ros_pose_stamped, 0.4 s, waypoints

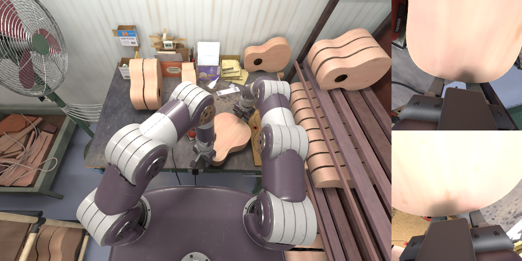R 573 -228 837, 2 -1 -100, 66 75 1, 50. L 343 -29 835, -1 1 -100, -66 -75 0, 50. Base. Camera 11 0 1657, 52 1 -86, 2 -100 0
right_pose: {position: {x: 0.5734, y: -0.2276, z: 0.8373}, orientation: {x: 0.351, y: 0.936, z: 0.001, w: 0.009}}
right_gripper: {position: 0.0499}
left_pose: {position: {x: 0.3432, y: -0.0291, z: 0.8349}, orientation: {x: -0.936, y: 0.353, z: 0.006, w: 0.001}}
left_gripper: {position: 0.0497}
base: {forward: 0.0000, left: 0.0000, turn_left: 0.000}

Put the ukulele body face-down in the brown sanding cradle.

right_pose: {position: {x: 0.5675, y: -0.2212, z: 0.8647}, orientation: {x: 0.354, y: 0.935, z: 0.001, w: 0.001}}
right_gripper: {position: 0.0496}
left_pose: {position: {x: 0.3499, y: -0.0335, z: 0.8646}, orientation: {x: -0.935, y: 0.356, z: 0.002, w: -0.002}}
left_gripper: {position: 0.0496}
base: {forward: 0.0001, left: 0.0000, turn_left: 0.000}
